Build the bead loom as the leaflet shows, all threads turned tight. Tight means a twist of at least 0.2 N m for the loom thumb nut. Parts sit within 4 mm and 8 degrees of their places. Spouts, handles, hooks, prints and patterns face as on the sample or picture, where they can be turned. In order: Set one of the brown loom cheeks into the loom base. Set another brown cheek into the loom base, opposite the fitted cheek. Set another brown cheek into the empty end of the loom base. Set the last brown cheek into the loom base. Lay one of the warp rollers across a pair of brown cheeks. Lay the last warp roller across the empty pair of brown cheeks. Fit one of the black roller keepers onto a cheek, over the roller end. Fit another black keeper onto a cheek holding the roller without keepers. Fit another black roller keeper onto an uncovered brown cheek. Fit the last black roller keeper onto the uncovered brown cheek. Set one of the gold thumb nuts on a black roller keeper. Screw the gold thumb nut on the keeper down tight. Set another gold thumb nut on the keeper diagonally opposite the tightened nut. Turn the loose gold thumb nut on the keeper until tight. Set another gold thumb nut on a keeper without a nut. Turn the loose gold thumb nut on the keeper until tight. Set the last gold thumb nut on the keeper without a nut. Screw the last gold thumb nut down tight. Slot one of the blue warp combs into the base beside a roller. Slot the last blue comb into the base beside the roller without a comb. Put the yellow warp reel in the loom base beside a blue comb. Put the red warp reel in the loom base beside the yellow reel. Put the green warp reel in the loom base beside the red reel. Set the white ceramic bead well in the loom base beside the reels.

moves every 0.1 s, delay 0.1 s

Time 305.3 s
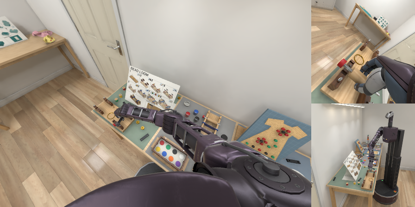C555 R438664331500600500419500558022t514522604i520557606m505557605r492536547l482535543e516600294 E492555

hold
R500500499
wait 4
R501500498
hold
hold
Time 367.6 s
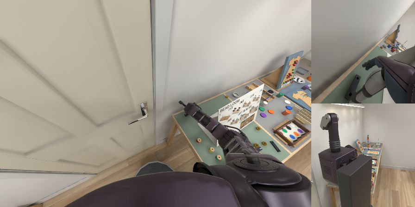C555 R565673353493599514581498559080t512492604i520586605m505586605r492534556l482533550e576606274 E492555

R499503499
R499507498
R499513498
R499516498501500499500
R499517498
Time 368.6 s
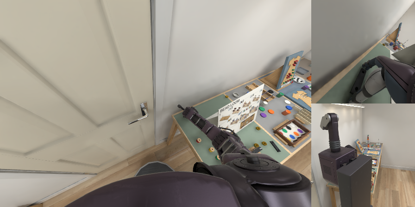C555 R565682352494599515581496559080t512492604i520586605m505586605r492534556l482533550e571610275 E492555

hold
Rt500507501i500497500m500495500
hold
Ri500497499m500495500
Rt500504500i500496500m500495500
Rt500504500i500495500m500495500
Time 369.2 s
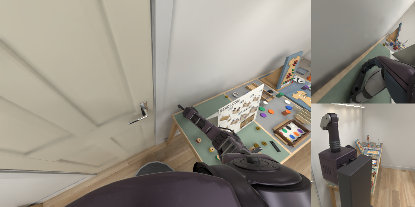C555 R565682352493599515581497559071t512497605i520581605m505580605r492534556l482533550e571610275 E492555

Rt500505500i500495500m500495500
Rt500503500i500496500m500499500
Rt500502500i500501500
Rt500507501i500498500m500497500r500500499
Rt500512501i500496500m500495500r500500497l500500498
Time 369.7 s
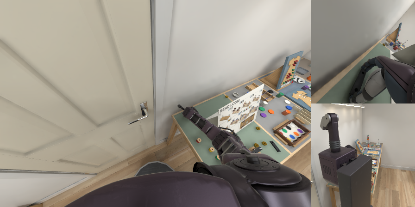C555 R565682352494599515581497559068t513497604i520578605m505578605r492534556l482533550e571610275 E492555

Rt500515502i499494501m500493500
hold
Rt500515501i499494501m500493500r500500498l501500498
Rr500500498
Rr500500498l500500498
Rr500500498l500500498
R499498499
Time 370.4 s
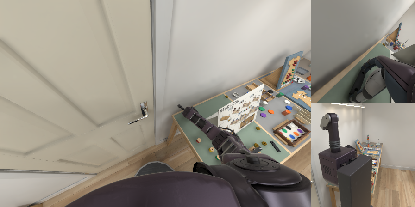C555 R565682352493599515581497559065t512499605i520577606m505577605r492533551l482533546e571609275 E492555

R499494499i500494500r500500498l500501498
R499486500e511494500
R499477500
R498470498500499500500m500492499r500501499l500501499
R496468495500496500500
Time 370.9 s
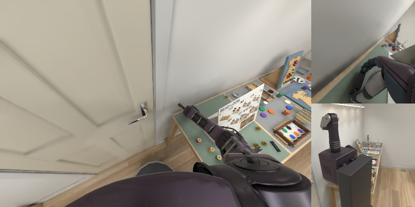C555 R565675352494599515581496559065t512499605i520577606m505577605r492533549l482534544e576607274 E492555

R491471489499491499500
R485477481499485497500
R479484473499478497500i500499500m500489499r500501499
R474488467499473497500
R471491464498471497500
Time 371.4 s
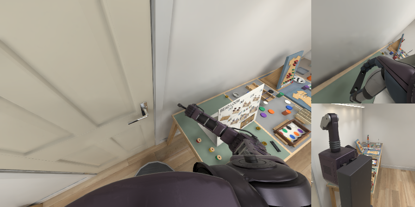C555 R558664343494599512564495577062t513500605i520573606m505578605r492535548l482535543e587602267 E492555

R470492462498469496500e521484488
R470492463498469497500
R470492463498469498500r499501499
R470492463497469498500
R470492463497469498500
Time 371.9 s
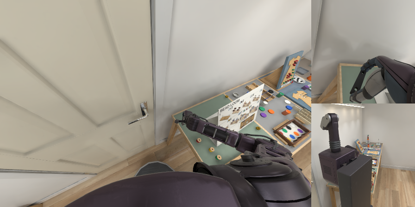C555 R543660325495600506516495599062t513500605i520573606m505578605r491535547l482535543e596594262 E492555

R472492464498470499500
R474493467498473499500
R478494473498477500500
R484496481498484500500
R491497489499491500500
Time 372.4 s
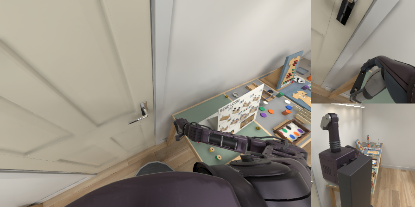C555 R531656309496600500470498595062t513500605i520573606m505578605r491536547l482535543e599590261 E492555

R495499496
R498500499500499500500
R499500500
hold
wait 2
R499500501
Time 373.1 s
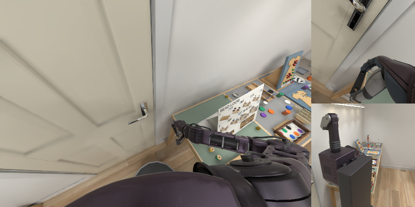C555 R530656307496600500465499594062t513500605i520573606m505578605r491536547l482535543e599590261 E492555

hold
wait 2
B498499500
B493496502
B485492504
B476488506
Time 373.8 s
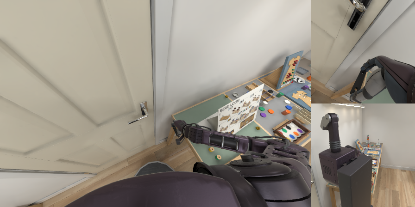C555 R530656306496600499465499594062t513500605i520573606m505578605r491536547l482535543e601590259 E492555

B468485507
B461481509
B456477510
B451475511
B446472513
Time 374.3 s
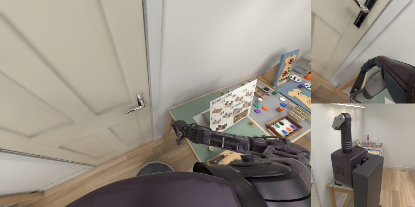C555 R530656307496600500465499594062t513500605i520573606m505578605r491536547l482535543e602590258 E492555

B443470514
B441469514
B439469514
B439469515
B439469515
